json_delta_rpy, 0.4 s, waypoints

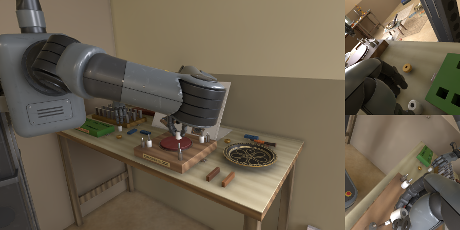R 464 -63 142, 1 0 -100, -41 91 0, 15, tips 16 30 123, 25 62 124, 6 60 125, -14 43 56. L 399 477 67, 0 0 -100, 17 99 0, 39, tips 16 -19 123, 26 -75 124, 6 -75 125, -13 -40 66. Base. Camera 24 -760 469, 49 82 -29, 85 -52 -4

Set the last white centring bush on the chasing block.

{"right": {"position": {"x": 0.2, "y": -0.1, "z": -3.1}, "grip": 0.01, "thumb": {"thumb_x": 1.6, "thumb_y": 12.3, "thumb_z": -3.2}, "index": {"index_x": 0.0, "index_y": -6.6, "index_z": -2.2}, "middle": {"middle_x": 0.0, "middle_y": -6.4, "middle_z": -2.7}, "ring": {"ring_x": 0.1, "ring_y": -0.4, "ring_z": 0.0}}, "left": {"position": {"x": 0.5, "y": -1.0, "z": -4.0}, "rotation": {"roll": 0.2, "pitch": 0.0, "yaw": 0.0}, "grip": 0.34, "thumb": {"thumb_x": 0.5, "thumb_y": -6.1, "thumb_z": -0.5}, "index": {"index_x": 0.0, "index_y": 2.1, "index_z": 0.0}, "middle": {"middle_x": 0.0, "middle_y": 2.5, "middle_z": 0.0}, "ring": {"ring_x": -0.2, "ring_y": 0.1, "ring_z": -0.9}}, "base": {"forward": -0.1, "left": 0.0, "turn_left": 0.0}}
